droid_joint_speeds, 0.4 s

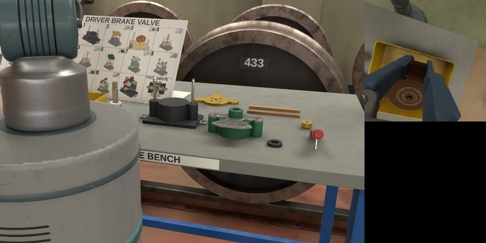R joints -18 40 107 12 48 23, 465 186 929, -28 7 -96, 24 97 0, 27. Torso joints 247. Camera -670 -273 1251, 94 3 -33, 4 -100 1

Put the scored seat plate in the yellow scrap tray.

[0.06, 0.08, -0.09, -0.02, 0.01, -0.04, 1.00, 0.000]
